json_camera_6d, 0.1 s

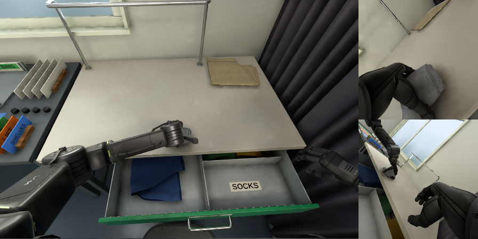R 392 141 513, -27 18 95, -55 -83 0, 34, tips 13 16 104, 17 63 106, 3 63 105, -10 63 102, -23 64 92. L -3 72 729, 0 57 82, -7 82 -57, 81, tips 12 10 103, 17 -89 104, 4 -90 105, -11 -90 102, -23 -88 86. Base. Head 0 53. Camera 1419, 0 -60 -80
{"right": {"position": [0.392, 0.141, 0.513], "rotation": [-0.787, 0.523, -0.326, -0.552, -0.834, -0.003], "gripper": 0.034, "thumb": [0.013, 0.016, 0.104], "index": [0.017, 0.063, 0.106], "middle": [0.003, 0.063, 0.105], "ring": [-0.010, 0.063, 0.102], "little": [-0.023, 0.064, 0.092]}, "left": {"position": [-0.003, 0.072, 0.729], "rotation": [0.998, 0.057, -0.041, -0.070, 0.817, -0.573], "gripper": 0.081, "thumb": [0.012, 0.010, 0.103], "index": [0.017, -0.089, 0.104], "middle": [0.004, -0.090, 0.105], "ring": [-0.011, -0.090, 0.102], "little": [-0.023, -0.088, 0.086]}, "base": [0.000, 0.000, 0.000], "head": [-0.001, 0.921]}

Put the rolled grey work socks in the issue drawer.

{"right": {"position": [0.391, 0.140, 0.513], "rotation": [-0.787, 0.525, -0.324, -0.555, -0.832, -0.001], "gripper": 0.034, "thumb": [0.013, 0.016, 0.105], "index": [0.017, 0.063, 0.106], "middle": [0.003, 0.063, 0.106], "ring": [-0.010, 0.063, 0.102], "little": [-0.023, 0.064, 0.092]}, "left": {"position": [-0.004, 0.071, 0.730], "rotation": [0.998, 0.056, -0.040, -0.069, 0.816, -0.574], "gripper": 0.081, "thumb": [0.012, 0.011, 0.103], "index": [0.017, -0.089, 0.104], "middle": [0.004, -0.090, 0.105], "ring": [-0.010, -0.090, 0.102], "little": [-0.023, -0.088, 0.086]}, "base": [0.000, 0.000, 0.000], "head": [-0.001, 0.921]}
